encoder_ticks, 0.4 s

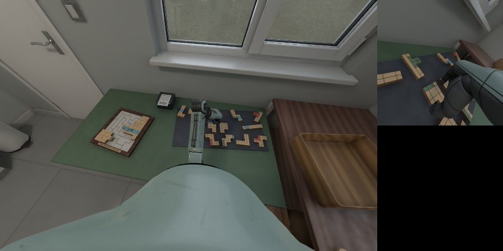R joints -2 19 103 -31 -100 49, 641 -79 71, 1 1 -100, 52 -86 -1, 41, tips 19 15 149, 20 97 150, 8 53 89, -13 48 80. Torso joints 544. Base. Camera 101 9 781, 57 7 -82, 13 -99 0
2029,2266,3215,1690,916,2608,41,19,15,149,20,97,150,8,53,89,-13,48,80,544,0,0,2048

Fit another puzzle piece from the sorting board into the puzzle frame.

2102,2329,3089,1624,869,2781,41,20,15,149,20,97,150,8,53,89,-13,48,79,544,0,0,2048
